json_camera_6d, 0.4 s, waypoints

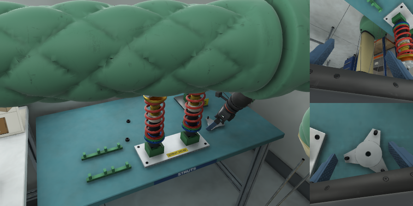R 294 97 1154, -44 57 70, 53 -46 71, 110. L -253 -57 728, 36 91 20, 67 -40 63, 110. Camera 744, 2 -83 -55
{"right": {"position": [0.294, 0.097, 1.154], "rotation": [-0.725, -0.681, 0.104, 0.533, -0.460, 0.710], "gripper": 0.110}, "left": {"position": [-0.253, -0.057, 0.728], "rotation": [-0.652, 0.093, 0.752, 0.666, -0.403, 0.628], "gripper": 0.110}}

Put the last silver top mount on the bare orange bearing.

{"right": {"position": [0.293, 0.107, 1.161], "rotation": [-0.724, -0.682, 0.103, 0.533, -0.459, 0.711], "gripper": 0.110}, "left": {"position": [-0.252, -0.057, 0.727], "rotation": [-0.653, 0.092, 0.752, 0.666, -0.403, 0.628], "gripper": 0.110}}
